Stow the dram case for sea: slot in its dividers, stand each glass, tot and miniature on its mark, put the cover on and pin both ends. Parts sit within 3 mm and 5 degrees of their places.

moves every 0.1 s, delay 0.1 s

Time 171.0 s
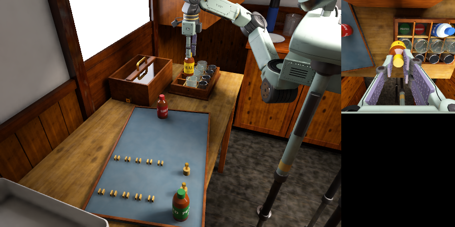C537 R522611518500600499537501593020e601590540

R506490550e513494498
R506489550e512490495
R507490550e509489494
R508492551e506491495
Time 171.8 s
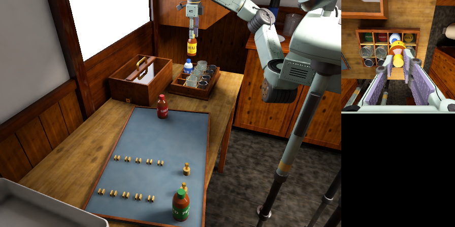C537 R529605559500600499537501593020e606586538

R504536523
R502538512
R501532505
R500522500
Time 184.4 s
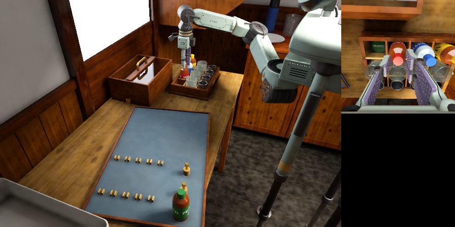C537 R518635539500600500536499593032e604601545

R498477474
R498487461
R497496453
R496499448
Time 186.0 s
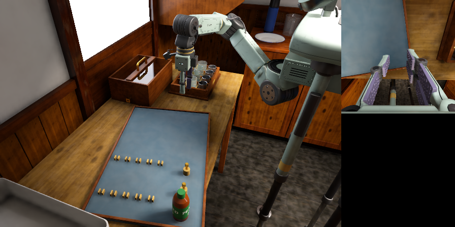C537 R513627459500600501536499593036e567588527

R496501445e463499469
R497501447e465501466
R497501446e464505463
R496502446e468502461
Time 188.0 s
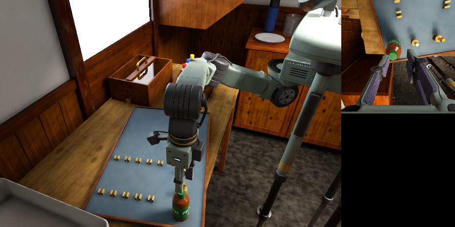C537 R506630347501600501535499594036e533593429

hold
hold
hold
hold
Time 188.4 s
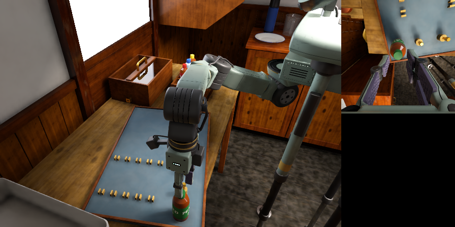C537 R505631345500600500535500594036e534593427

R499504500
R500509500
R500514500
R500516500
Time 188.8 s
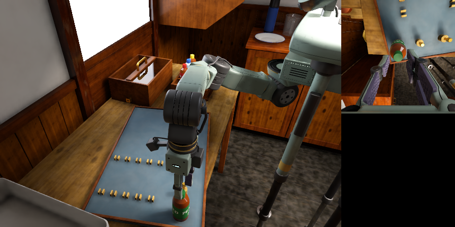C537 R505633345500600500535500594036e533594428

R500514500
R500510500
R500505500
hold
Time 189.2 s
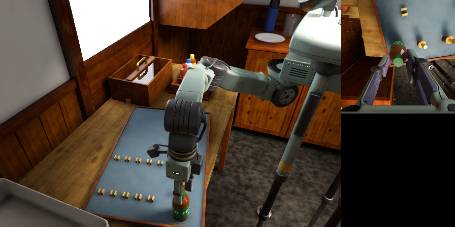C537 R505638345500600500535500594036e532596429

hold
R500499500500500500479
hold
R500500500
hold
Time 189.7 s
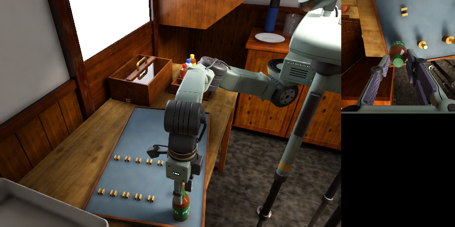C537 R505638345500600500535500594032e532596429

hold
hold
hold
hold
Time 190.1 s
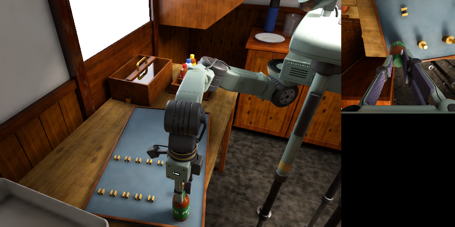C537 R505638345500600500535500594020e532596429

R500493501
R500485504
R501473511
R501465521
R501466533
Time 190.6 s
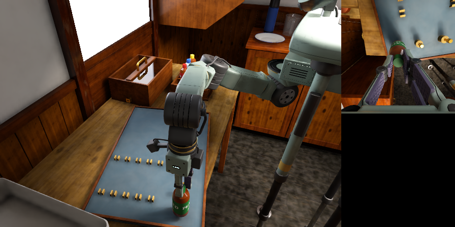C537 R505633347500600500535500594020e532594431

R501476542
R501485550
R502493553e494496553
R502496555
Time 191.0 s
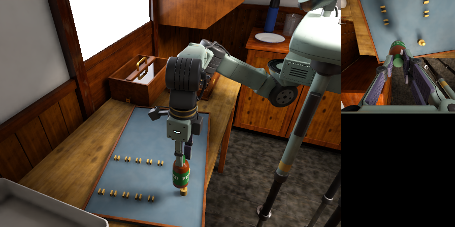C537 R506622367499600499535501594020e531587453

R502498556
R502497556
R502497556
R502497557
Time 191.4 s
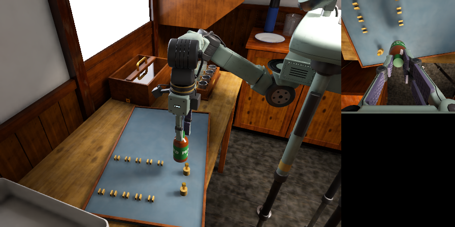C537 R507621387499600499535501594020e532586471

R502498556
R502498556e514507547
R502497556e516509546
R502497556e518509544
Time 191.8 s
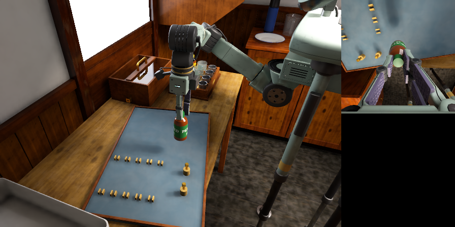C537 R508620411499600500535500594020e537587492

R502497555e520509541
R502497556e522511540
R501498556
R501498556
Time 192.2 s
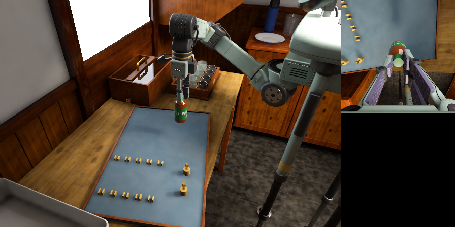C537 R509619435500600500535500594020e546591510

R502497556e535499534
R502497556e538498532
R502497555e538497527
R502498555e538497523
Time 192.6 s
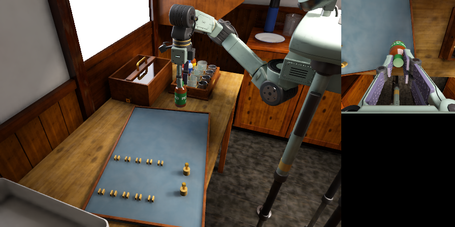C537 R509618459500600500535500594020e560593525

R502497556e536499521
R502496556e536496517
R501497555e533498514
R502497554e528502512
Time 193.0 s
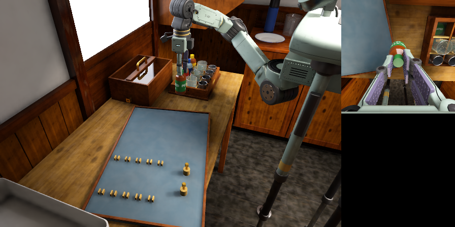C537 R510617483500600500535500594020e575592534

R502497554e528496508
R502497554e526496507
R502498552e520502507
R501503546
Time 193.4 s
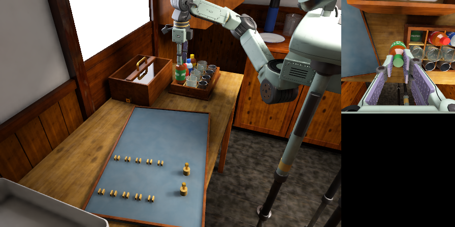C537 R511616506500600500535500594020e587592538

R501509538e514505505
R501516525e515499502
R500521512e512501503
R500519504
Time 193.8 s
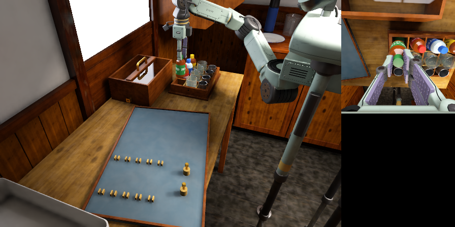C537 R512620523500600500535500594020e593593540

R500513500
R500506500
R500501500
hold
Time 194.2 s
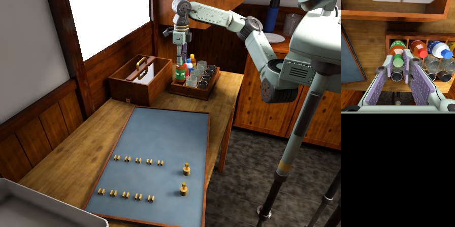C537 R512626524500600500535500594020e595595542

hold
R500500499
R500502499
R500504500
R500506500
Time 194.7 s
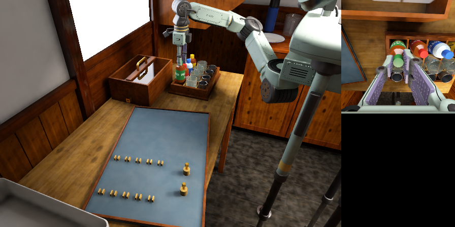C537 R512627524500600500535500594020e595595542

R500509500
R500511499
R500514500
R500515500
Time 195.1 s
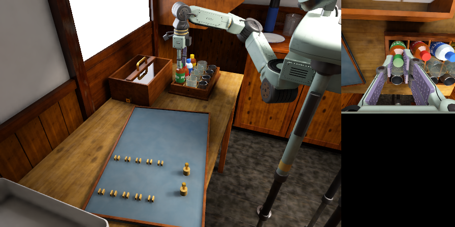C537 R512631524500600500535500594020e596597543

R500515500
R500512500
R500508500
R500505500
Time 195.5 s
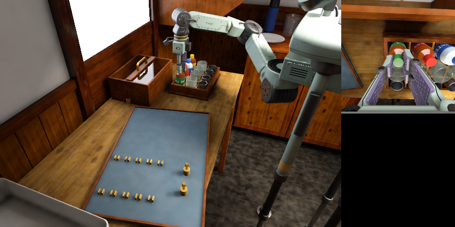C537 R512637524500600500535500594020e596600544

hold
hold
R500500500500500500512
hold
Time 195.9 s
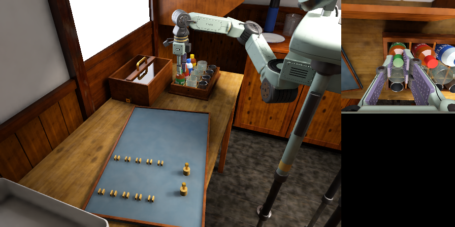C537 R512638524500600500535500594020e597601544

hold
hold
R500499500
R500491500
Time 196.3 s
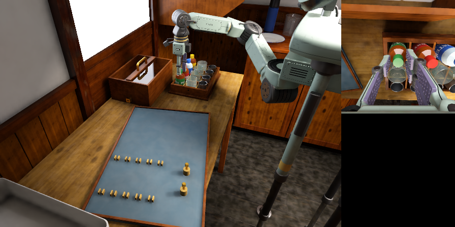C537 R512638524500600500535500594032e597601544

R498482500500498500500
R494477500501494500500
R490478501502490500500
R486485502503486501500
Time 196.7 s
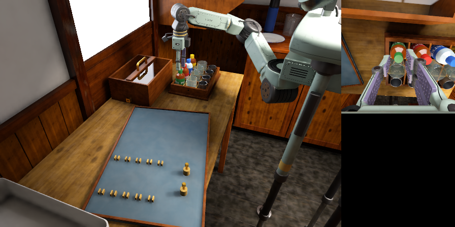C537 R509629524500600501527499596032e593597542

R483492502503483501500
R481495502503482501500
R480495502504481501500
R481495502504482501500
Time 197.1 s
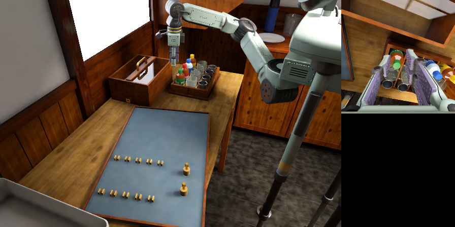C537 R503627525498600505505495600032e588596541

R481494502504481501500
R481495502504481501500
R481495502504482502500
R481494502504482502500
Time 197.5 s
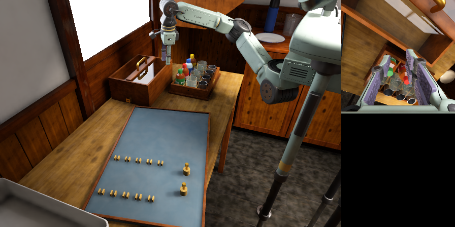C537 R494625526495599510477489597032e581596538

R481494502503481501500
R480495501503481501500
R481495502504482502500
R481494502504481502500
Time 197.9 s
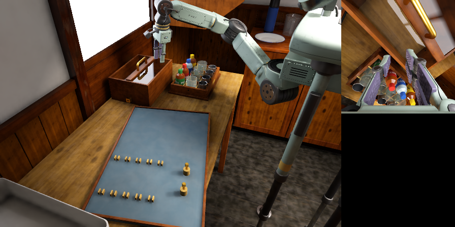C537 R486622526490599512452485586032e575596536

R481494502504481501500
R480495501504481501500
R481496502503482502500
R481497502502482502500
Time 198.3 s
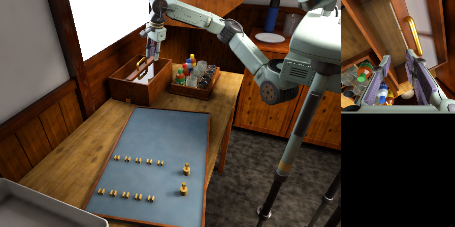C537 R478620527485598514430479569032e570595533

R481498502502481503500
R481499502502482503500
R482499501502483503500
R486500500502486503500
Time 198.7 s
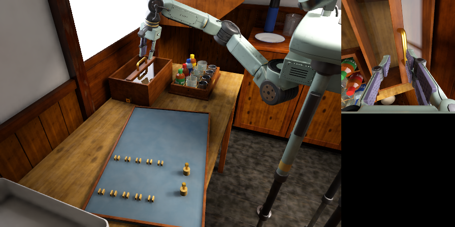C537 R470619528478597512415475547032e566596531

R490500501501490503500
hold
R498500500500499500500
hold
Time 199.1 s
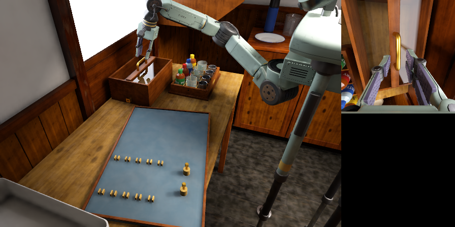C537 R466619528474596510411472536032e564598531

hold
R500503501
R499506501
R497512501
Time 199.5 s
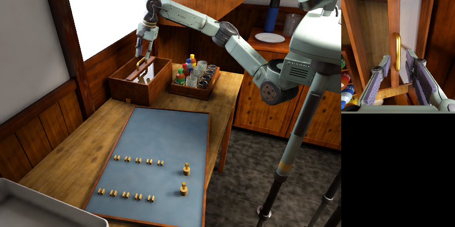C537 R466620528474596510411472536032e564598530

R495516502
R495517502
R496516502
R497512501
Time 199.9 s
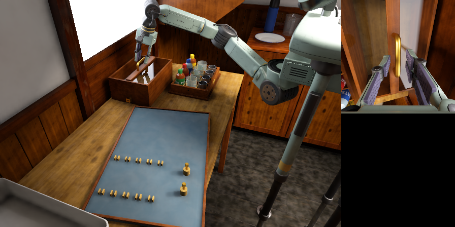C537 R464626529475596510411473536032e563601531

R498507501
hold
R500501500
R500500500500500500468
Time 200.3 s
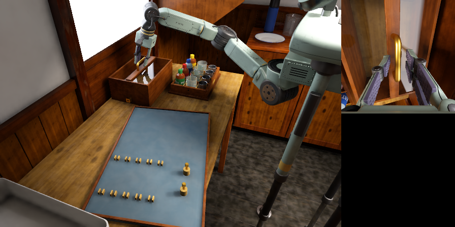C537 R464629529474596510411472536032e563602532

hold
R500500500
hold
hold
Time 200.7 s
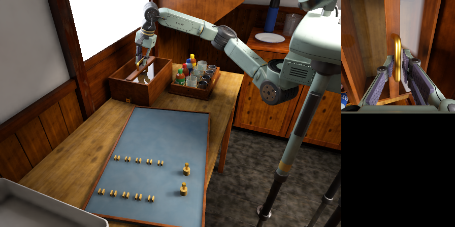C537 R464629529474596510411473536014e563602532

hold
hold
hold
hold
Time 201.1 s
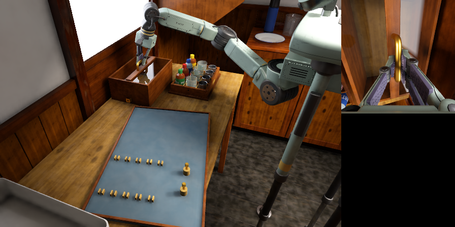C537 R464629529475596510411473537011e563602532

hold
R500494500
R500487500
R503474500
R509464500
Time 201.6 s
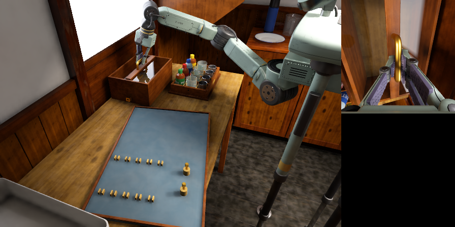C537 R463626530475596510411473537011e563602531

R516457502
R521458504e511484498
R524460504
R525463503
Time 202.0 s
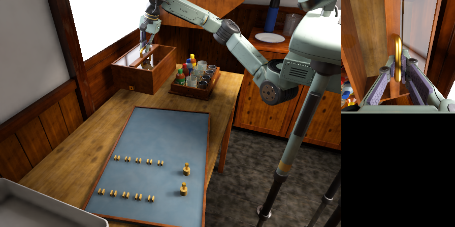C537 R470610531475596510411473536011e565594530

R526464504
R527466504
R532473505
R536481506
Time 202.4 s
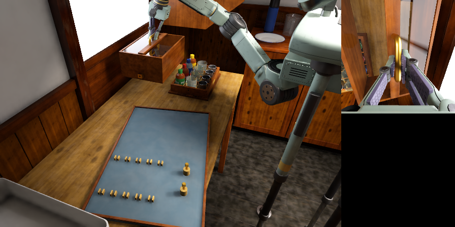C537 R484595533474596510411472536011e574587531

R539490507
R542495507500500500500
R544497507
R545497507
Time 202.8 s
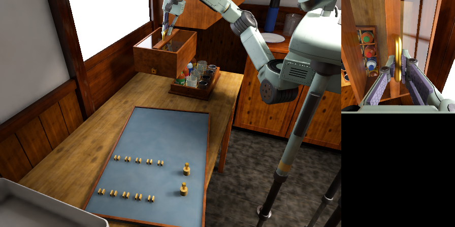C537 R498593535474596510411472536011e585587535

R544497507500500500500
R542497507e539503507
R542498507e544498502
R542499507e541500501
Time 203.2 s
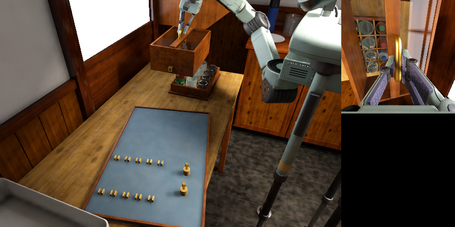C537 R519593539473596510411472536011e607589540

R540505507e540505501
R534512505e541504499
R524522504e534508500
R515528502e524515503
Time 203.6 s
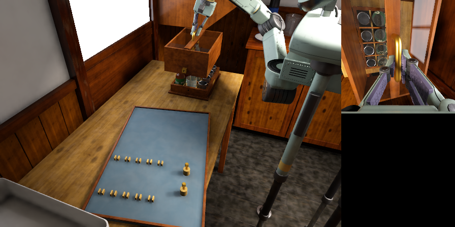C537 R532597541473596510411472536011e620591540

R507530501e514518505
R502525500e508515505
R501516499e504509503
R501509499
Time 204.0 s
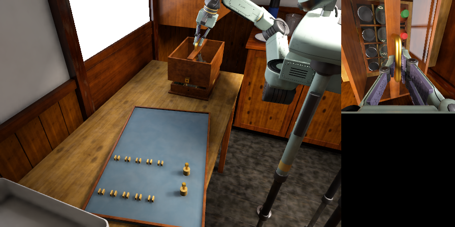C537 R535611541474596510411472536011e628598542

R501503500
hold
hold
hold
hold
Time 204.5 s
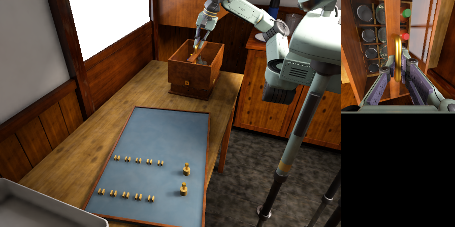C537 R535612541474596510411472536011e628599542

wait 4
R501499499
R501501499
R501503500
R501504500499500500500
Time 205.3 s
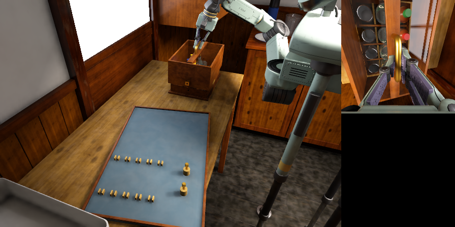C537 R535613541474596510411472536011e629600542

R501506499
R501508499
R501510499
R501511499e507499498
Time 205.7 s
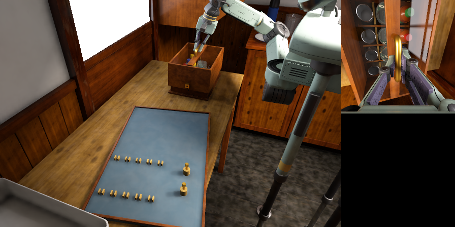C537 R535618541474596510411472537011e630602543

R501513499e511492494
R501512500e509495496
R501509500e504501499
R501505500e502502500
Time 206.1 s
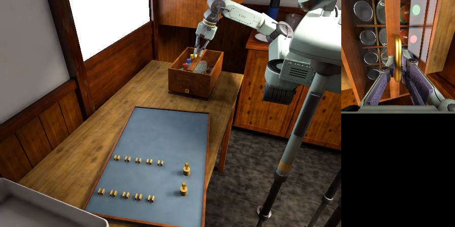C537 R535624541474596510411472536011e633602542

R501502499
hold
hold
R500500500500500500519
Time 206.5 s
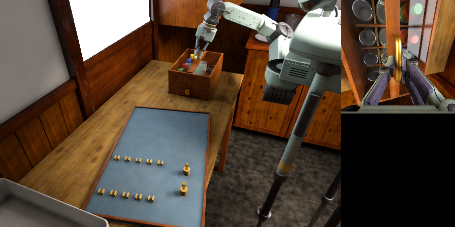C537 R535626541474596510411473537011e634602542

hold
hold
hold
R500501500
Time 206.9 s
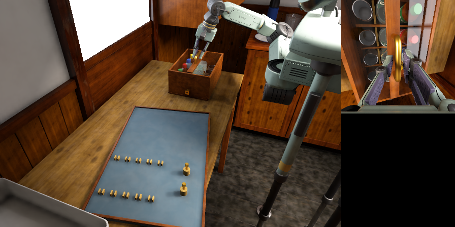C537 R535626541474596510411472537025e634602542

hold
R500499500
R500489500
R500477499
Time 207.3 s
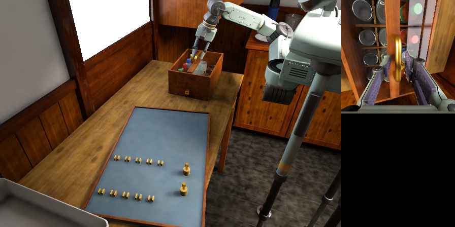C537 R535625541474596510411473537030e634603542

R499465498
R497459495499500500496
R492464485497500500500
R487477474495499500500
